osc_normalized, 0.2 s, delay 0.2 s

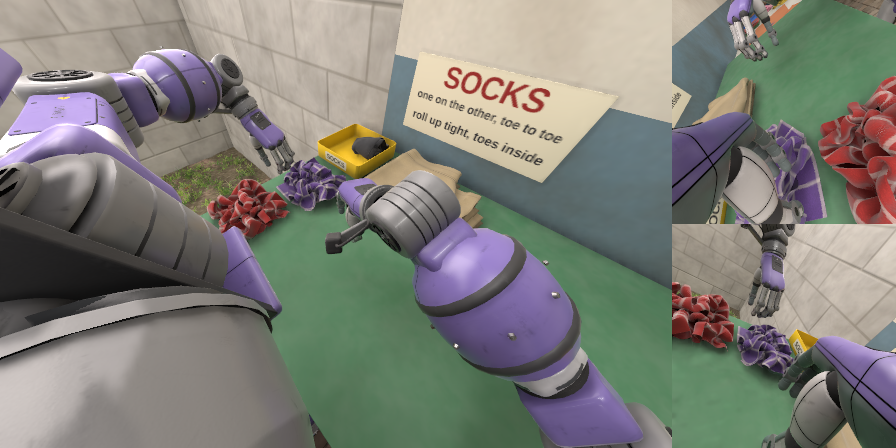R 327 286 942, 7 20 -98, 34 92 21, 51, tips 14 14 124, 21 80 125, 3 80 126, -13 80 122. L 300 596 909, 7 5 -100, -37 93 2, 35, tips 16 -24 124, 21 -73 125, 4 -75 125, -12 -74 122. Base. Head 55 50. Camera 139 63 1282, 37 53 -77, 82 -57 0

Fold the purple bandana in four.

[0.000, 0.000, 0.000, 0.000, 0.000, 0.000, -0.07, 0.000, 0.000, 0.000, 0.000, 0.000, 0.000, 0.000, 0.000, 0.000, 0.000, 0.000, 0.000, 0.011, -0.015, -0.113, 0.000, -0.004, -0.054, 0.31, 0.001, 0.014, 0.006, 0.000, 0.000, 0.000, -0.001, 0.011, -0.003, 0.000, 0.006, 0.000, 0.000, 0.000, 0.000, 0.000, 0.000]
